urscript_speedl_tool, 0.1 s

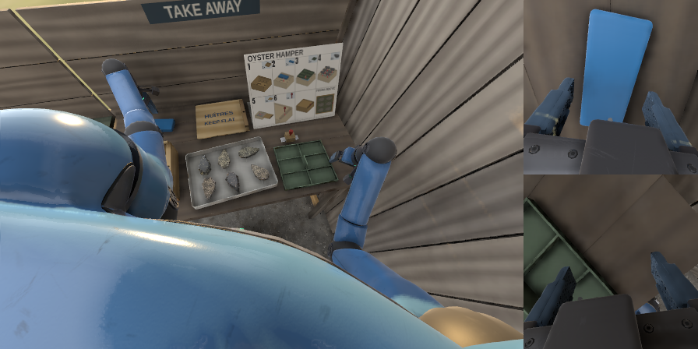R 334 603 363, 5 93 37, 93 9 -36, 94. L -516 603 610, 0 100 0, -1 0 100, 86. Base. Camera 658, 0 89 46, 100 0 0

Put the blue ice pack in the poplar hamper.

speedl(in_tool([0.000, 0.000, 0.000, 0.00, 0.00, 0.00]), a=5) # right
rq_move(0) # right
speedl(in_tool([-0.001, -0.003, 0.021, 0.00, 0.00, 0.00]), a=5) # left
rq_move(22) # left
set_base([0.000, 0.000, 0.00])
